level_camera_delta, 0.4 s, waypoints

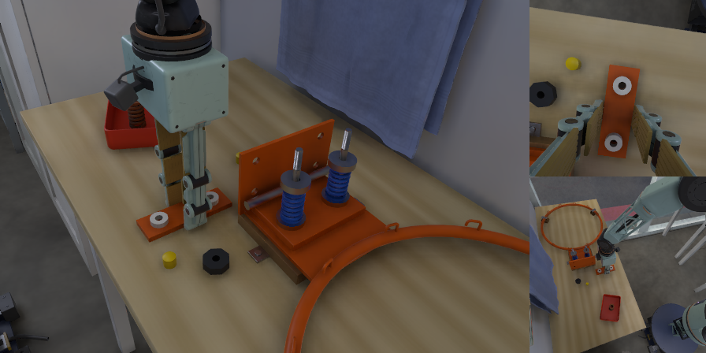R -95 437 485, 0 100 0, -60 0 80, 45. Camera 465, 3 62 78, 100 -5 0

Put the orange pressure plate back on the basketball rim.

R500496500500500500491
